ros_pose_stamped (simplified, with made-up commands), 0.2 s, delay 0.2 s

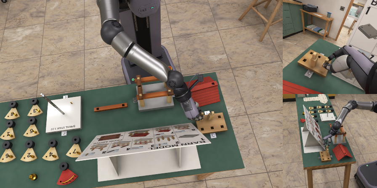R 688 49 78, 12 51 -85, 97 -22 0, 0, tips 13 29 104, 14 47 105, 5 37 56, -8 34 50. Base. Camera 946 -204 958, -44 5 -90, 29 95 -9
pose: {position: {x: 0.6883, y: 0.0485, z: 0.0778}, orientation: {x: -0.752, y: -0.599, z: -0.217, w: 0.170}}
gripper: {position: 0.0002}
thumb: {thumb_x: 0.0130, thumb_y: 0.0290, thumb_z: 0.1040}
index: {index_x: 0.0135, index_y: 0.0470, index_z: 0.1051}
middle: {middle_x: 0.0054, middle_y: 0.0366, middle_z: 0.0558}
ring: {ring_x: -0.0082, ring_y: 0.0340, ring_z: 0.0503}
base: {forward: 0.0000, left: 0.0000, turn_left: 0.000}

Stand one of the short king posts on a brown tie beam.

pose: {position: {x: 0.6867, y: 0.0472, z: 0.1243}, orientation: {x: -0.752, y: -0.599, z: -0.217, w: 0.170}}
gripper: {position: 0.0000}
thumb: {thumb_x: 0.0139, thumb_y: 0.0374, thumb_z: 0.1013}
index: {index_x: 0.0153, index_y: 0.0388, index_z: 0.1024}
middle: {middle_x: 0.0054, middle_y: 0.0376, middle_z: 0.0529}
ring: {ring_x: -0.0082, ring_y: 0.0351, ring_z: 0.0475}
